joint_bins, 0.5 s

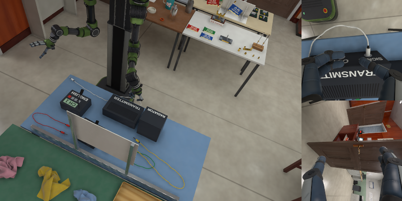R joints 25 -10 125 0 -80 0, 529 -429 287, 88 -41 -26, 23 -11 97, 126, tips 0 -75 146, 12 74 147, -12 74 147. L joints 23 -3 103 -32 -77 -123, 430 431 101, 1 -1 -100, 19 98 -1, 31, tips 0 25 130, 12 -24 130, -12 -24 130. Torso joints 738. Base. Camera 1566 795 1631, -61 -12 -78, -39 91 16

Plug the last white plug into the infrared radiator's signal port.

128 128 128 128 128 128 255 128 128 128 128 128 128 128 128 128 74 114 159 140 114 115 64 128 128 128 128 128 128 128 128 128 128 128 128 128
